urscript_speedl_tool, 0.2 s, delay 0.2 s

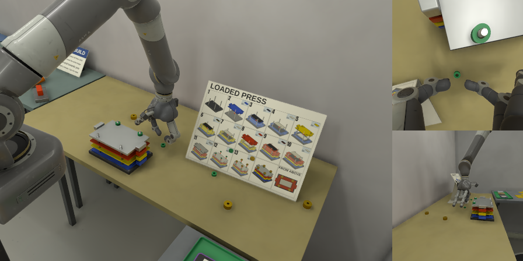R -77 748 984, -1 100 1, -69 -2 72, 28, tips 0 -27 158, 30 125 157, 0 24 160, -30 119 162. Base. Camera 794, 4 58 81, 100 -7 0

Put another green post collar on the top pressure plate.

speedl(in_tool([-0.002, 0.000, 0.003, -0.01, 0.01, -0.02]), a=5)
rq_move(208)
set_thumb([0.000, 0.000, 0.000])
set_index([0.000, 0.000, 0.000])
set_middle([0.000, 0.000, 0.000])
set_ring([0.000, 0.000, 0.000])
set_base([0.000, 0.000, 0.00])
